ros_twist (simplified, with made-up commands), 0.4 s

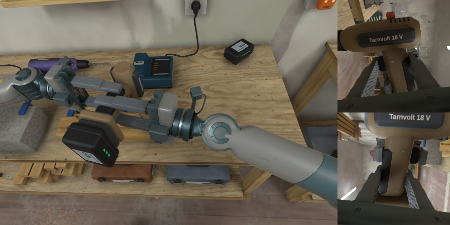R 465 -89 274, 27 96 1, -10 4 -99, 46. L 503 -116 263, -26 -97 0, 2 -1 100, 61. Camera 203 -264 635, 56 7 -83, 0 -100 -8

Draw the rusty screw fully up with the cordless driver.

right_twist: {linear: {x: 0.000, y: 0.002, z: 0.009}, angular: {x: 0.00, y: 0.00, z: 0.00}}
right_gripper: {position: 0.036}
left_twist: {linear: {x: 0.000, y: -0.001, z: 0.009}, angular: {x: 0.00, y: 0.00, z: 0.00}}
left_gripper: {position: 0.050}
